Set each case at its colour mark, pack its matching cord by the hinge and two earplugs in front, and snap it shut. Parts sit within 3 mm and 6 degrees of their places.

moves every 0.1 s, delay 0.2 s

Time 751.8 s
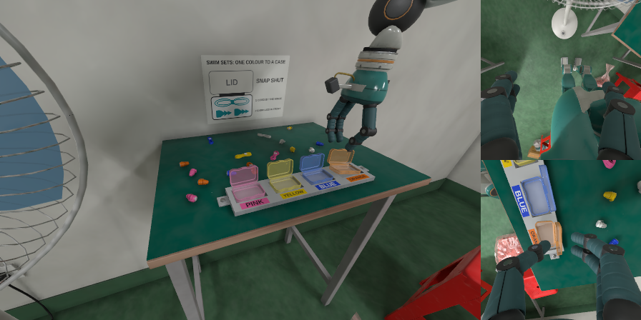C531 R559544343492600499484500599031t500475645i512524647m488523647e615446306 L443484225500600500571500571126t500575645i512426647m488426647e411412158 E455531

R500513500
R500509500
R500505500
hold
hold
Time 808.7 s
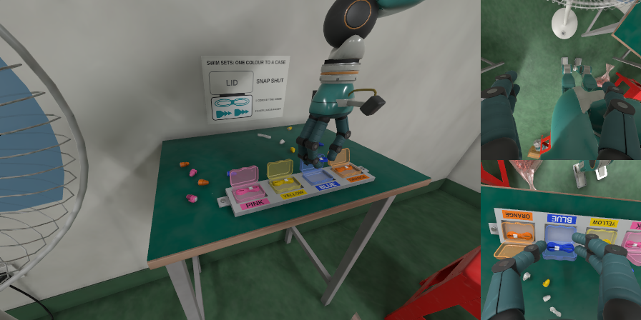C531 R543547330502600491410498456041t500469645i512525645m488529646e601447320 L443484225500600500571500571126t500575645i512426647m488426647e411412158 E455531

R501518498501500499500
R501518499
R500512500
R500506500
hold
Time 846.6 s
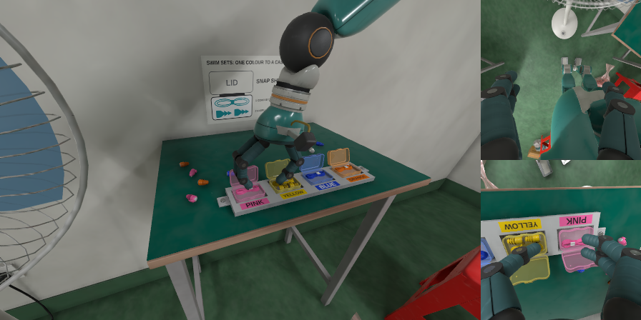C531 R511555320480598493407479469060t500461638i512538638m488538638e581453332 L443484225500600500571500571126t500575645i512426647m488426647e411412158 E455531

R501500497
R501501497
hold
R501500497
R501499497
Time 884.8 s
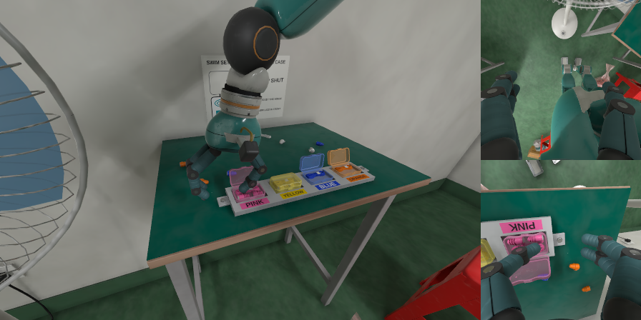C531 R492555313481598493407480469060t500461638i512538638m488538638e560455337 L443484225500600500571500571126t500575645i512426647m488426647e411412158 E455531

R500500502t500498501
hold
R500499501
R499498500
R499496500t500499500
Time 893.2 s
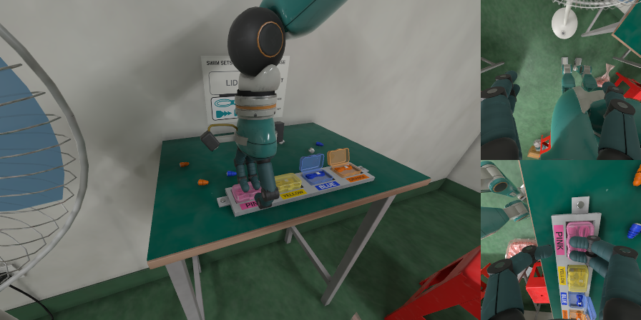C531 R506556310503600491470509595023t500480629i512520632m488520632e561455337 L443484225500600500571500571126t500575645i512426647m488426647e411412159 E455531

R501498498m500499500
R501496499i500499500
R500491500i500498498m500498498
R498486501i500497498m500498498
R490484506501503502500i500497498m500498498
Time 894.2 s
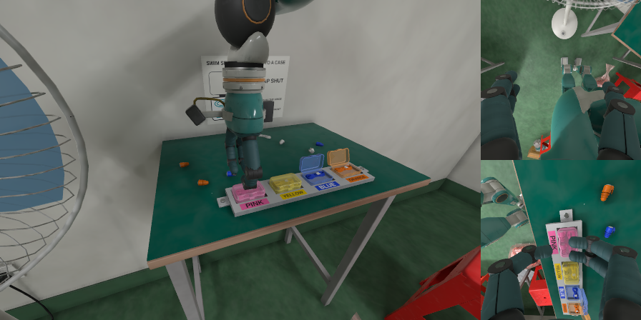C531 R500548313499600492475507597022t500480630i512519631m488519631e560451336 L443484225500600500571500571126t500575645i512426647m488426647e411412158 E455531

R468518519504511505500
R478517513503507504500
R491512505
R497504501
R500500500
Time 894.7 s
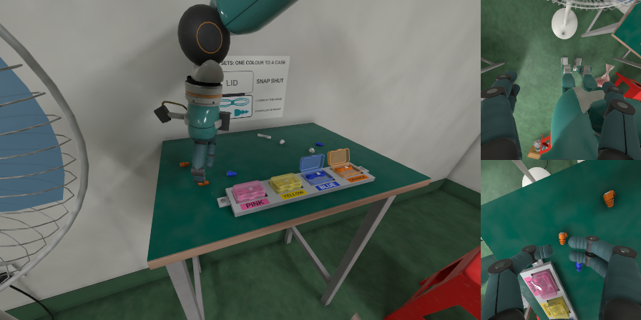C531 R479554326487599502498498600022t500480630i512518631m488519631e548457337 L443484225500600500571500571126t500575645i512426647m488426647e411412158 E455531

hold
hold
hold
R500510500500501500500
R499519500
R500520500500501500500
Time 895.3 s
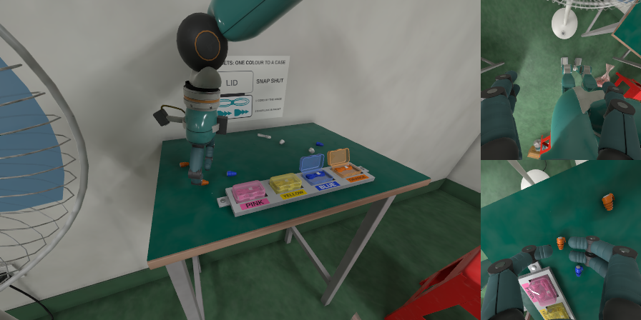C531 R478555327486599502499497600022t500480630i512518631m488519631e547457337 L443484225500600500571500571126t500575645i512426647m488426647e411412158 E455531

R500514500
R500507500
hold
hold
hold
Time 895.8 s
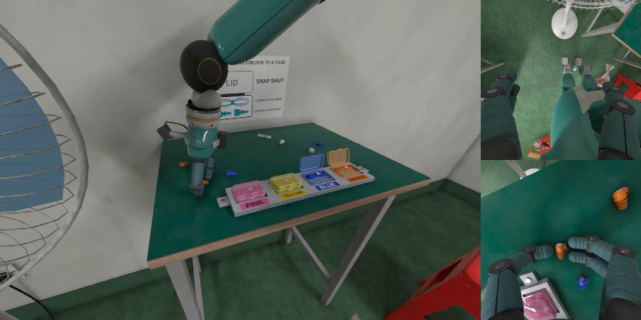C531 R477563327486599503500497600021t500480630i512518631m488518630e545462338 L443484225500600500571500571126t500575645i512426647m488426647e411412158 E455531

R501502499
R501503499
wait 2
R501500500500499500500t500504500i500495500m500496501
R501497500500498500500
Rt500504500i500495500m500496501
Rt500503500i500495500m500495500
Rt500503500i500495500m500495500
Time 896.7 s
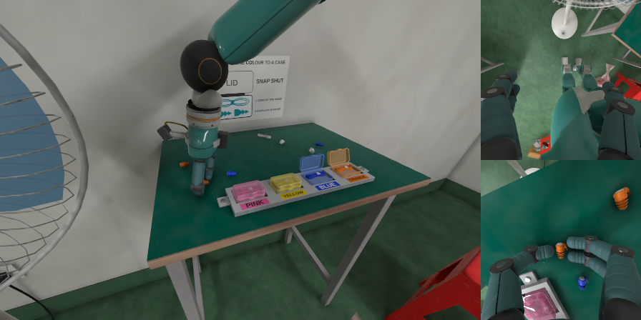C531 R478562327486599503499497600016t500483629i512515631m488516630e545462338 L443484225500600500571500571126t500575645i512426647m488426647e411412158 E455531

Rt500503500i500495500m500495500
Rt500504500i500495500m500495500
R500500500t500499500i500499500m500495500
Rt500500499i500499499m500499499
Rt500501498
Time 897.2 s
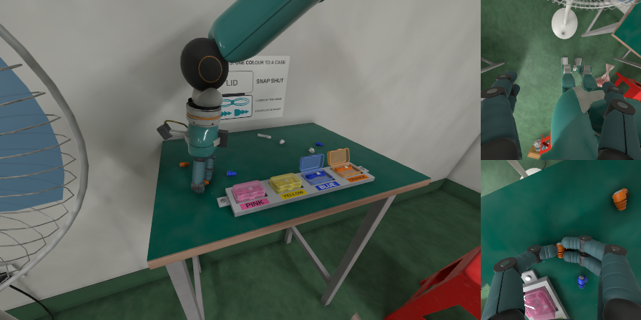C531 R478562327486599503499497600006t500487630i512509631m488510631e546462338 L443484225500600500571500571126t500575645i512426647m488426647e411412158 E455531

R500498500t500503499i500498499m500499499
R500496500
R499493500
R500493500m500498499
R500495500
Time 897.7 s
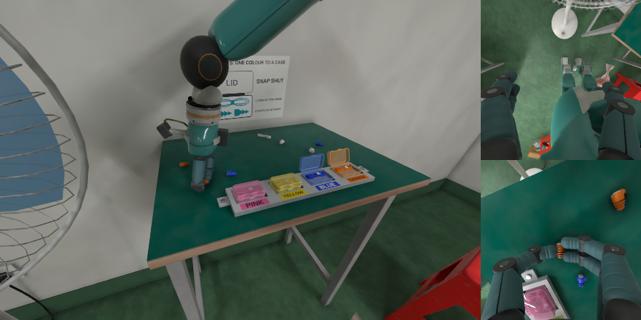C531 R478561327486599503499497600005t500487629i512508631m488509631e546461338 L443484225500600500571500571126t500575645i512426647m488426647e411412158 E455531

hold
hold
hold
R500494500e499494500
R501488500e502490499
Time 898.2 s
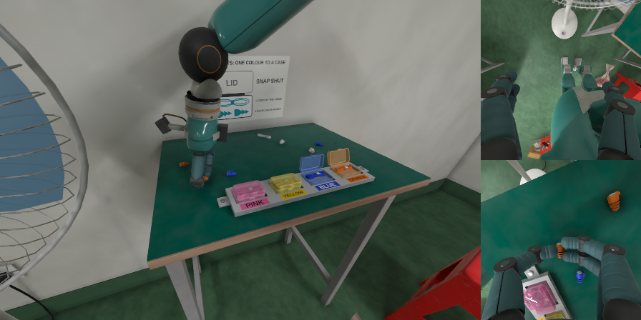C531 R478559327486599503499497600005t500487629i512508631m488509631e547460338 L443484225500600500571500571126t500575645i512426647m488426647e411412158 E455531

R509483501500499500500
R520479502500497499500
R538481503500495498500
R552482505501494498500
R561487505501493498500
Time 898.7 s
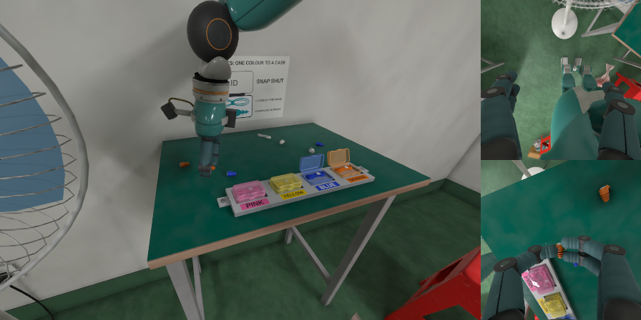C531 R482552327486599502497497600005t500487629i512508631m488509631e552455337 L443484225500600500571500571126t500575645i512426647m488426647e411412158 E455531

R564491504501492498500
R564493505501492498500
R564493505501493498500
R565493505500493497500
R565493505501492497500
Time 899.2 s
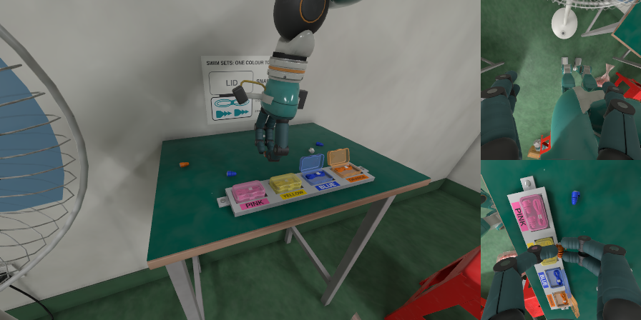C531 R517545330489599503482495598005t500487629i512508631m488509631e583449330 L443484225500600500571500571126t500575645i512426647m488426647e411412158 E455531

R564493505501492498500
R564494505501492498500e548498451
R564500505501492498500e540500451
R559507504501493498500e529500459
R542518502501495498500
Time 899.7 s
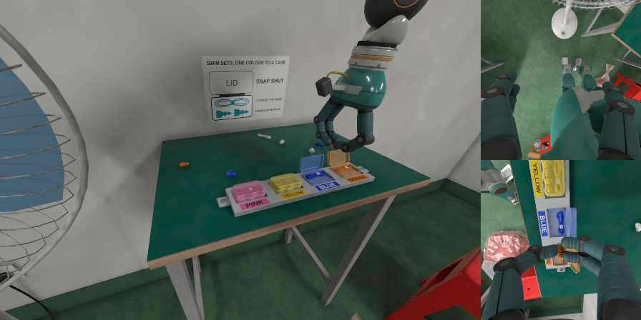C531 R551542332491600504468494595005t500487629i512508631m488509631e613446307 L443484225500600500571500571126t500575645i512426647m488426647e411412158 E455531

R521524502501497499500
R508519501
hold
hold
hold
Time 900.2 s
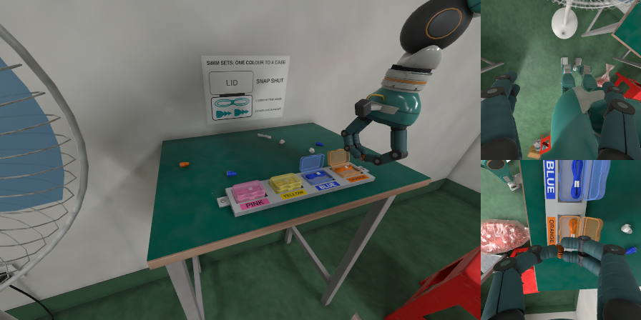C531 R567550333493600504462493592005t500487629i512508631m488509631e620446298 L443484225500600500571500571126t500575645i512426647m488426647e411412158 E455531

hold
R498506500
R496511500501500500500t500501500
R497513500
R498512501
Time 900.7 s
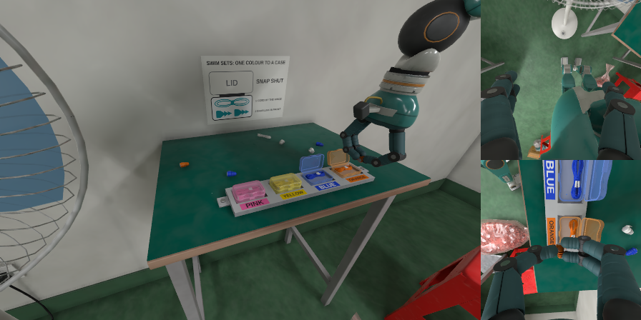C531 R566552333493600504462493592005t500487629i512508631m488509631e619446299 L443484225500600500571500571126t500575645i512426647m488426647e411412158 E455531

R499510503t500501500m500499499
R499508504
R499507503
R499506503
R500505502
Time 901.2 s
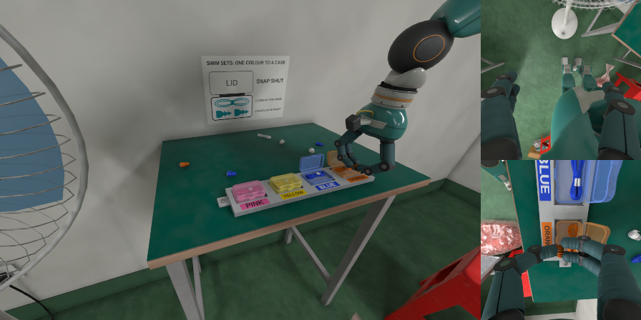C531 R565557334493600505462493592005t500487630i512508631m488509631e615446305 L443484225500600500571500571126t500575645i512426647m488426647e411412158 E455531

R500504501
hold
hold
hold
Rt500501500i500499500
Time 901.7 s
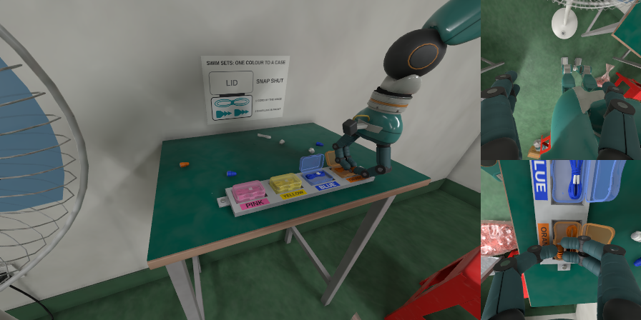C531 R565559335493600505462493592005t500487630i512508631m488509631e614447307 L443484225500600500571500571126t500575645i512426647m488426647e411412158 E455531

Rt500500499i500499500m500499500
Rt500498500i500502500m500502500
Rt500497500i500503500m500503500
hold
Rt500499500i500504500m500502500
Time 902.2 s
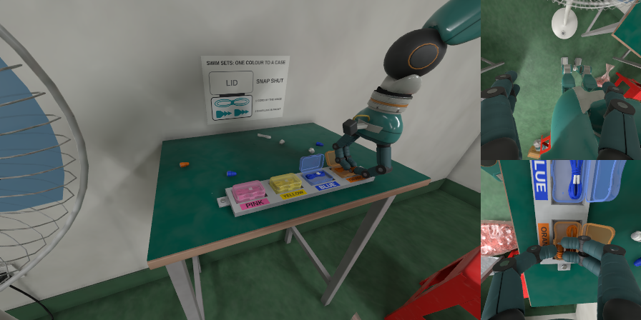C531 R565559335493600505462493592007t500486630i512509631m488510631e614447307 L443484225500600500571500571126t500575645i512426647m488426647e411412158 E455531

hold
Ri500502500m500501500
Rt500501500
R500499500
R500497499
R500496499t500501500
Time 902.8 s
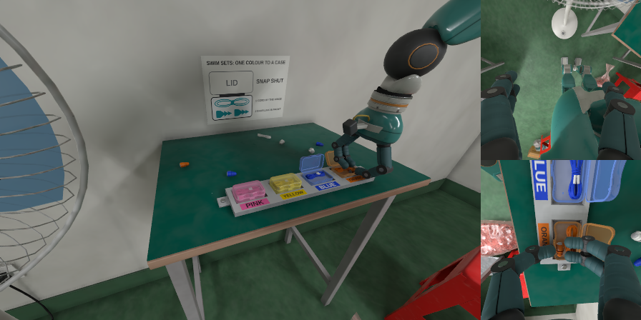C531 R565559335493600505462492592011t500484630i512513631m488513631e614447307 L443484225500600500571500571126t500575645i512426647m488426647e411412158 E455531

R500493499
R500488500
R500479500
R500469501
R489467502
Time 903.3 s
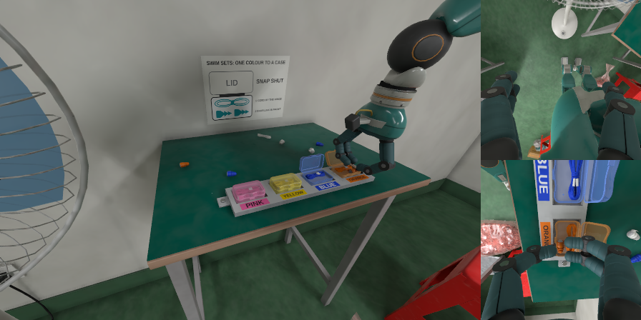C531 R565556335493600505462493592010t500486630i512513631m488513631e616446305 L443484225500600500571500571126t500575645i512426647m488426647e411412158 E455531

R470471504499500501500
R453482505499499501500
R444494507499499501500
R441503507498499501500
R440506506
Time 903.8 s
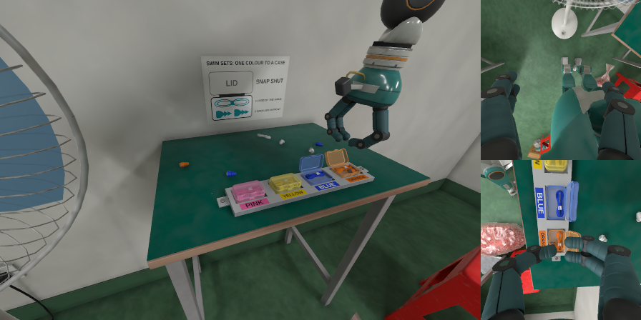C531 R554541336492600505462493592010t500486630i512513631m488513631e615445304 L443484225500600500571500571126t500575645i512426647m488426647e411412159 E455531

R440506506499499502500
R441507506499499502500
R441507506499499502500
R441507506499499501500e446506525
R441506506498499501500e445506520
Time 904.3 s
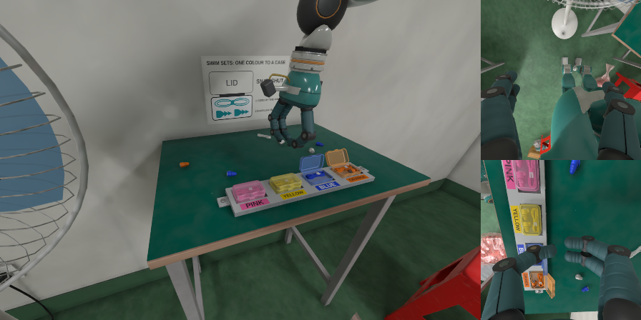C531 R522544340490600502460495592010t500486630i512513631m488513631e591448326 L443484225500600500571500571126t500575645i512426647m488426647e411412158 E455531

R441506506e446508515
R441506506499499502500e448511511
R442507506499499502500e448513507
R442509506499499501500e448516504
R442510507499499502500e448518500
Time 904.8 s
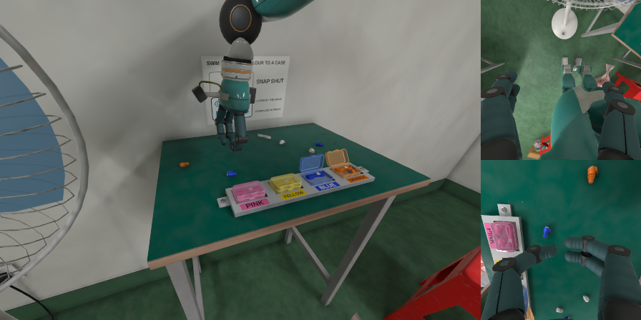C531 R490547343489599498459497591010t500486630i512513631m488513631e561453337 L443484225500600500571500571126t500575645i512426647m488426647e411412158 E455531

R452517505
R465516504
R481515502
hold
R499501501
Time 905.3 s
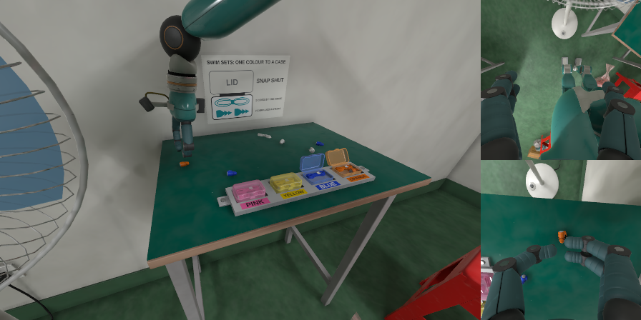C531 R463553346487599496458498591010t500486630i512513631m488513631e536463336 L443484225500600500571500571126t500575645i512426647m488426647e411412158 E455531

R500500500
hold
R501502499500497500500t500495500i500506500m500506500
R503504498499493501500
R503508497499493501500
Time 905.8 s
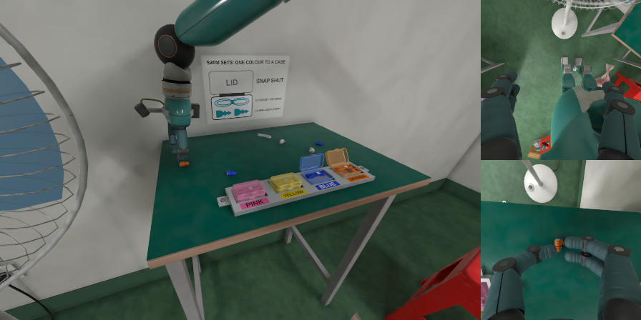C531 R461555346487599497457497590011t500486630i512513631m488513631e534464336 L443484225500600500571500571126t500575645i512426647m488426647e411412158 E455531

R502512498m500502500
R500514500
R500514500
R500509500
R500504500
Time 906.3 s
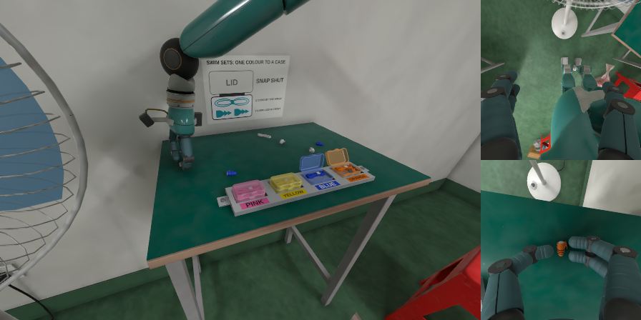C531 R462560345486599495451498587021t500481630i512519631m488519631e535468336 L443484225500600500571500571126t500575645i512426647m488426647e411412158 E455531

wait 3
R500503500t500499500
hold
Rm500501502
R501503499
Rm500502502
R501502499t500504501i500495500m500498502
R501500500500504500500t500505500m500496501
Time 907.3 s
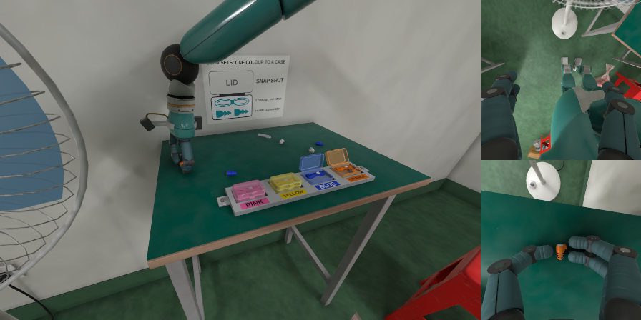C531 R461562345486599495451497587021t500480629i512519631m488518629e534469336 L443484225500600500571500571126t500575645i512426647m488426647e411412159 E455531

R501498500500507500500i500494499
R501498500500506500500t500504500i500494500m500495501
R500498500i500495499m500495500
Rt500503500i500495500m500495500
Rt500503500i500495500m500495500
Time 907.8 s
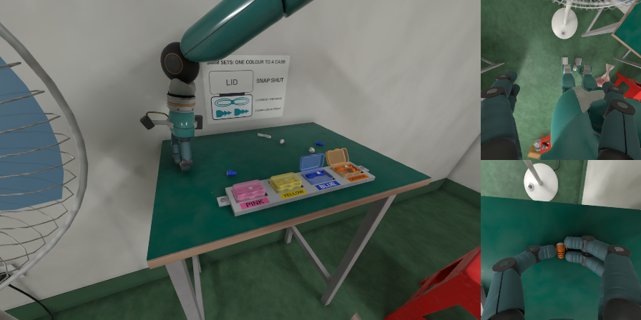C531 R462562345486599496457497590011t500485629i512513631m488514631e534468336 L443484225500600500571500571126t500575645i512426647m488426647e411412158 E455531

Rt500499500i500499500m500498500
R500500500t500501499i500499499m500499499
Rt500501498
Rt500503498i500498499m500498499
R500498500
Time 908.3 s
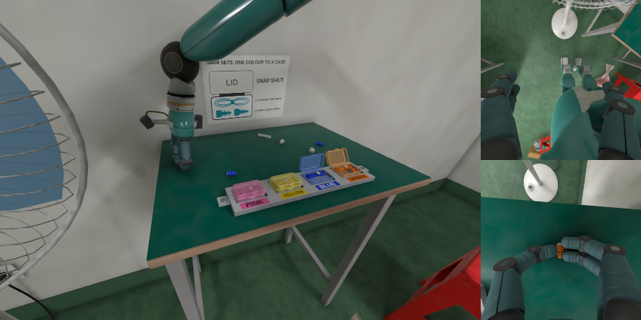C531 R462561345486599496457497590006t500486630i512509631m488510631e534468336 L443484225500600500571500571126t500575645i512426647m488426647e411412158 E455531

R500496500
R500493500t500502500
R500492500
Re499494499
R500499500
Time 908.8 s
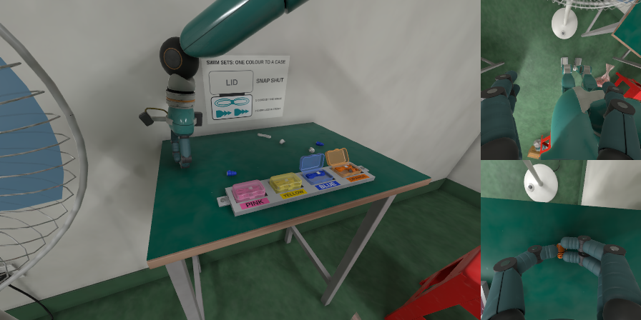C531 R462559345486599496457497590004t500488629i512508630m488510631e535467336 L443484225500600500571500571126t500575645i512426647m488426647e411412158 E455531

hold
hold
R500500500
hold
R500497500
R500492500
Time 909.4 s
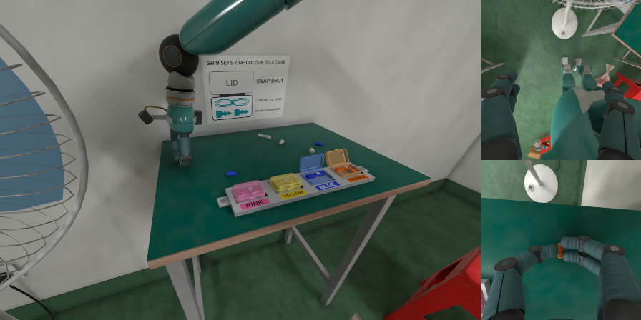C531 R462559345486599496457497590004t500488630i512508631m488510631e535466336 L443484225500600500571500571126t500575645i512426647m488426647e411412158 E455531

R505487500
R513484499
R527483497500500499500
R543484495
R554486494501500499500
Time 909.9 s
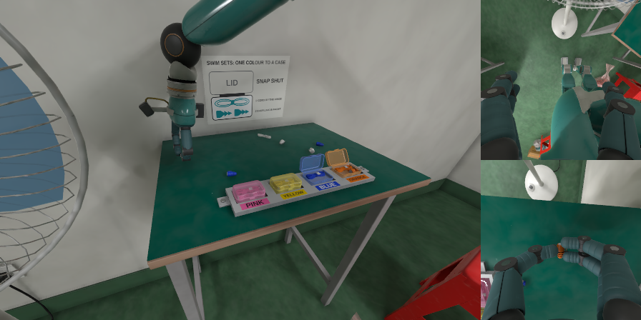C531 R464554345486599496457497590004t500488630i512508631m488510631e538463337 L443484225500600500571500571126t500575645i512426647m488426647e411412158 E455531

R559490493501500498500e552481498
R561493493501500498500e552483494
R561494492501500498500e554488490
R561492493e554490485
R562493493500500498500e556490480
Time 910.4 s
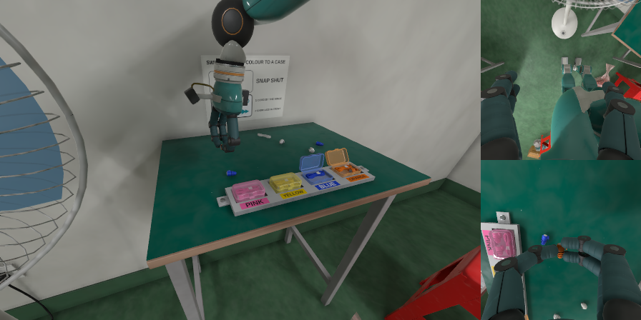C531 R492547342488599498457496590004t500488630i512508631m488510631e564452336 L443484225500600500571500571126t500575645i512426647m488426647e410412158 E455531

R561493493501500498500e555491476
R561494492
R562494492501500498500
R562494493
R561497493501500498500
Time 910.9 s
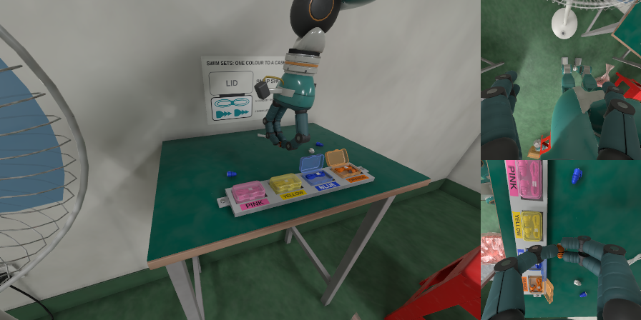C531 R525544338490599500457495590004t500488630i512508631m488510631e594448324 L443484225500600500571500571126t500575645i512426647m488426647e411412158 E455531

R560503493e538497457
R547512494500500498500
R526522497
R510521499
R503512500m500497498
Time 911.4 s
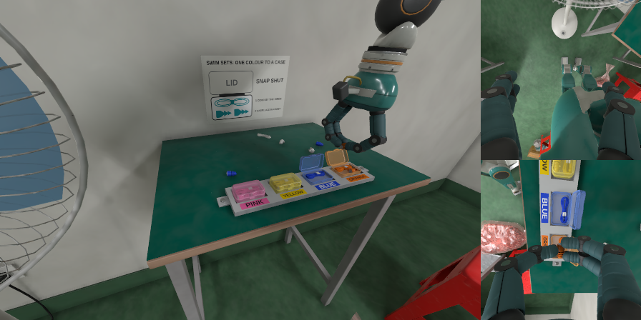C531 R556544334492600502457495590004t500488630i512508631m488510631e616445304 L443484225500600500571500571126t500575645i512426647m488426647e410412159 E455531

hold
hold
hold
R499508499502499500500t500501500
R499517498503498501500m500498499
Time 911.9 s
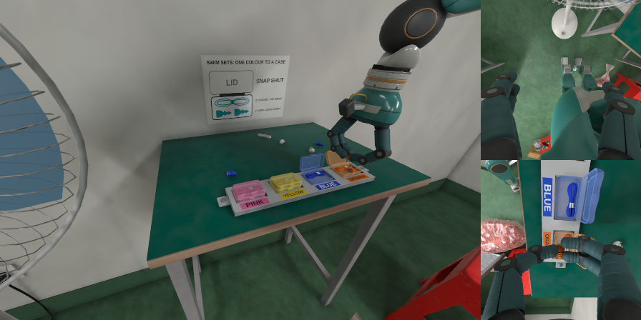C531 R559550333493600502457495590004t500488630i512508631m488510631e615445305 L443484225500600500571500571126t500575645i512426647m488426647e411412158 E455531

R499519498
R500515499
R500511500
R500507500
R500503500t500501499
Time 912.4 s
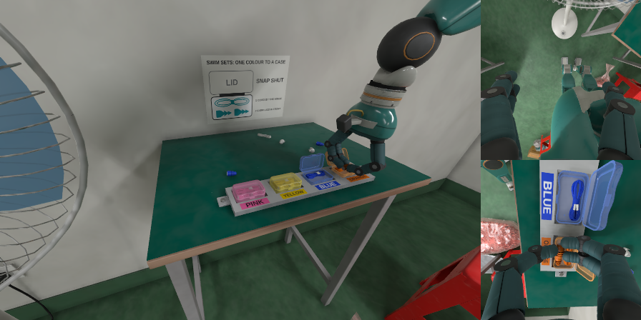C531 R559557333492600505456492589004t500487630i512508631m488510631e612446309 L443484225500600500571500571126t500575645i512426647m488426647e411412158 E455531

R500501500i500499500
Rm500499499
Ri500500499
hold
hold
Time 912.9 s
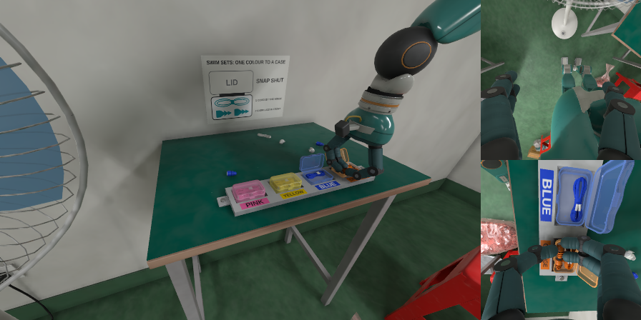C531 R559559333492600505456492589004t500487630i512508631m488510631e611446311 L443484225500600500571500571126t500575645i512426647m488426647e411412158 E455531

hold
Ri500500501
hold
hold
Rm500499500
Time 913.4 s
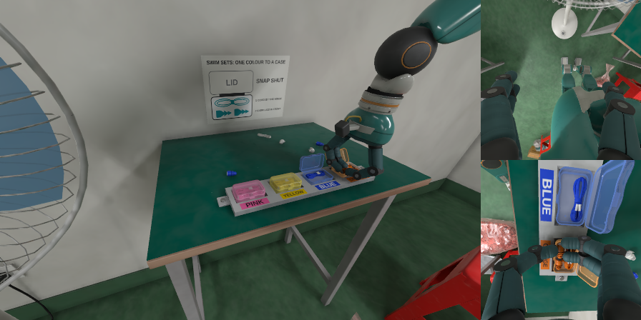C531 R559559333492600505456492589005t500488629i512508630m488510630e611446311 L443484225500600500571500571126t500575645i512426647m488426647e411412158 E455531

Rt500500499i500500499m500499500
Rt500498500i500502499m500502500
Rt500497500i500503499m500503499
Rm500502500
Rt500499500i500503500m500502500
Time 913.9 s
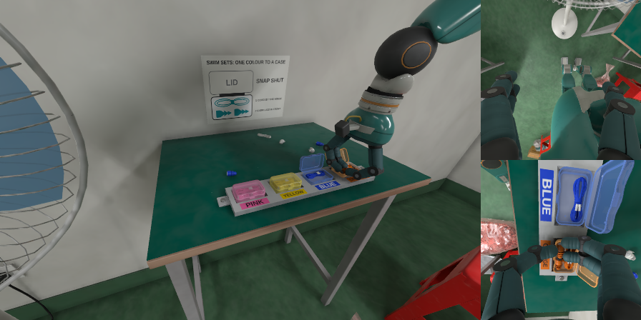C531 R559559333492600505456492589006t500487629i512509630m488510631e611446311 L443484225500600500571500571126t500575645i512426647m488426647e411412158 E455531

Rt500501500
R500499500
hold
R500498500
R500497500
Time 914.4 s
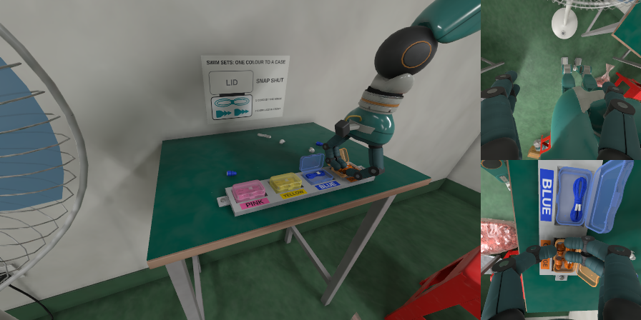C531 R559559333492600505456492589010t500486629i512513630m488513630e611446311 L443484225500600500571500571126t500575645i512426647m488426647e411412158 E455531

R500496499
R500494499
R500490500
R503487501500496499500
R507487503499489497500
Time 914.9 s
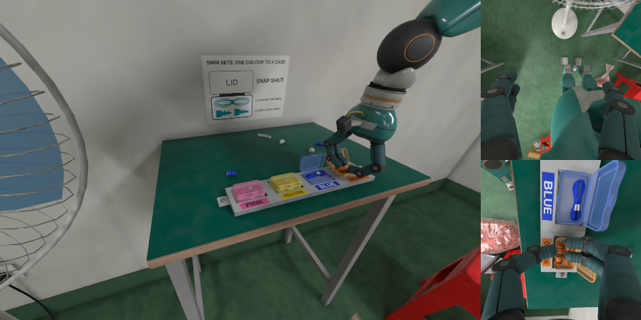C531 R559556333492600505456492589010t500486629i512513630m488513630e612446309 L443484225500600500571500571126t500575645i512426647m488426647e411412158 E455531

R511488504499484496500
R513491506499481495500
R513494506498482495500e504501496
R511496504498484496500
R507498503499489498500
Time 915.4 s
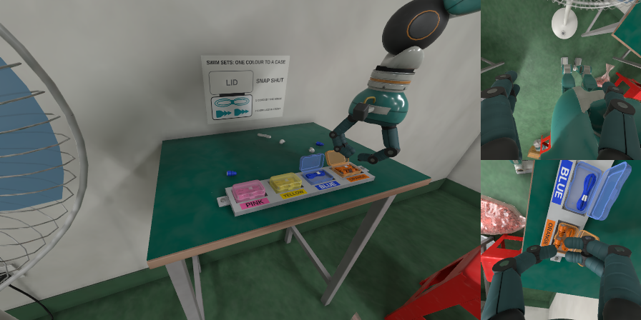C531 R564550335497600502435497576010t500486629i512513630m488513630e615444305 L443484225500600500571500571126t500575645i512426647m488426647e411412158 E455531

hold
hold
hold
R500493500t500492500i500509500m500508500
R499486500500498500500t500484500i500517500m500517500
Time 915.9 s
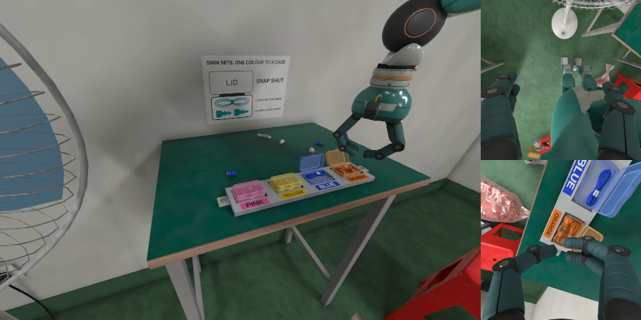C531 R566550336500600500426499567010t500486629i512513630m488513630e616445304 L443484225500600500571500571126t500575645i512426647m488426647e411412158 E455531

R496481500501492501500t500480504i500524508m500523508
R493480499502484502500t500482508i500516507m500517507
R488484498503473504500i500510506m500511506
R483491498503463507500i500504502m500504502e504502494
R480497498502458508500e501504500
